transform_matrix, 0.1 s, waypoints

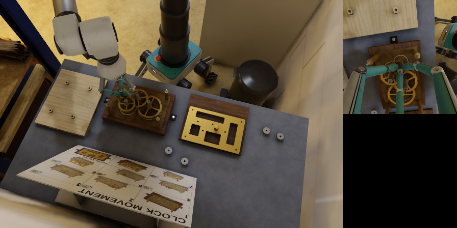R 527 219 70, 1 0 -100, -98 21 -1, 8, tips 0 -10 199, 9 6 198, -8 5 199. Base. Camera 719 621 872, -28 -25 -93, -67 75 0
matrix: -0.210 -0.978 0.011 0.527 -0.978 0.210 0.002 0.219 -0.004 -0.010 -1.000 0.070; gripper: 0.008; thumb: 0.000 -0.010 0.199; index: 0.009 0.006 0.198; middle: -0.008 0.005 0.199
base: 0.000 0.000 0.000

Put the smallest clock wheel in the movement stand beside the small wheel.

matrix: -0.212 -0.977 0.009 0.527 -0.977 0.212 0.003 0.218 -0.005 -0.008 -1.000 0.067; gripper: 0.013; thumb: 0.000 -0.014 0.199; index: 0.012 0.007 0.198; middle: -0.010 0.006 0.199
